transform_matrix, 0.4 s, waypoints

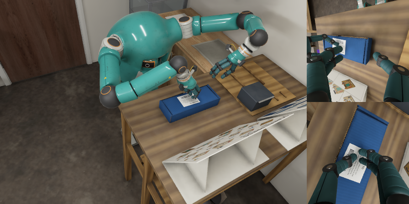R 478 1 942, 6 46 -88, 92 31 23, 3, tips 0 -10 146, 12 10 147, -12 10 146. L 482 148 1004, -21 -47 -86, 7 87 -49, 69, tips 0 44 146, 12 -42 147, -12 -43 147. Base. Camera 992 -602 1716, -54 40 -74, 53 84 7
right matrix: -0.379 0.923 0.064 0.478 0.831 0.309 0.462 0.001 0.406 0.228 -0.885 0.942; gripper: 0.003; thumb: 0.000 -0.010 0.146; index: 0.012 0.010 0.147; middle: -0.012 0.010 0.146
left matrix: -0.976 0.068 -0.207 0.482 0.160 0.869 -0.469 0.148 0.148 -0.491 -0.858 1.004; gripper: 0.069; thumb: 0.000 0.044 0.146; index: 0.012 -0.042 0.147; middle: -0.012 -0.043 0.147
base: 0.000 0.000 0.000

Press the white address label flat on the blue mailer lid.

right matrix: -0.380 0.923 0.065 0.469 0.831 0.309 0.463 0.017 0.407 0.230 -0.884 0.927; thumb: 0.000 -0.011 0.146; index: 0.012 0.009 0.147; middle: -0.012 0.009 0.146
left matrix: -0.976 0.068 -0.209 0.481 0.161 0.870 -0.467 0.148 0.150 -0.489 -0.860 1.004; gripper: 0.070; thumb: 0.000 0.045 0.145; index: 0.012 -0.043 0.147; middle: -0.012 -0.043 0.146
